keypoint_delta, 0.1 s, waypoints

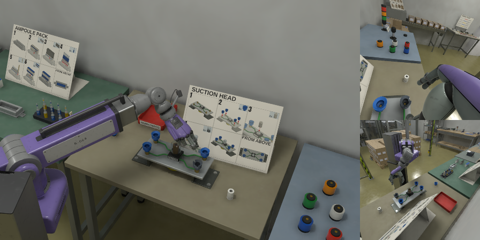R 71 1162 1272, 28 93 23, 58 3 -81, 64, tips 15 8 122, 23 87 123, 6 87 123, -9 31 78, -18 32 70. Camera 1392, 2 64 77, 100 -3 0

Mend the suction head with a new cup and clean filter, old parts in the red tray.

R511568486513506481494499479t500500500i500501500m500500500r500499499l501500499
